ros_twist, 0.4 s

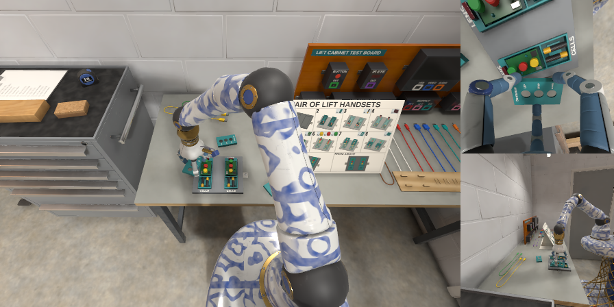R 473 287 70, -1 0 -100, -64 77 1, 64, tips 0 -38 146, 33 18 146, -38 22 146. Base. Camera 13 151 795, 58 0 -82, 0 -100 0

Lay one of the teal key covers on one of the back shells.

twist: {linear: {x: 0.038, y: -0.098, z: -0.020}, angular: {x: 0.00, y: 0.00, z: 0.71}}
gripper: {position: 0.048}
thumb: {thumb_x: 0.000, thumb_y: 0.003, thumb_z: -0.002}
index: {index_x: -0.001, index_y: 0.003, index_z: -0.001}
middle: {middle_x: 0.000, middle_y: 0.000, middle_z: 0.000}
cmd_vel: {linear: {x: 0.000, y: 0.000}, angular: {z: 0.000}}
